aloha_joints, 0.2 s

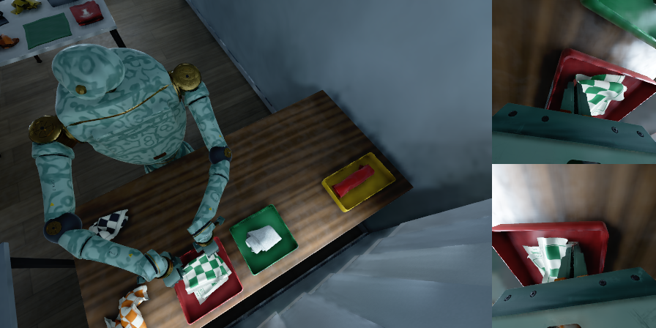R joints 89 20 -93 63 -122 76 105, 650 -115 41, 20 14 -97, -97 -13 -22, 3. L joints 68 2 -53 60 71 -101 -8, 633 13 41, 23 -15 -96, 97 14 21, 3. Torso joints 255. Base. Camera 763 118 1005, -37 21 -91, 50 87 0
[1.188, 0.027, -0.918, 1.054, 1.242, -1.758, -0.145, 0.03, 1.548, 0.342, -1.619, 1.095, -2.121, 1.329, 1.838, 0.03, 0.255, 0.000, 0.000, 0.000]

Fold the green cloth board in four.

[1.182, 0.023, -0.916, 1.045, 1.216, -1.735, -0.107, 0.00, 1.543, 0.311, -1.624, 1.034, -2.115, 1.307, 1.763, 0.00, 0.255, 0.000, 0.000, 0.000]
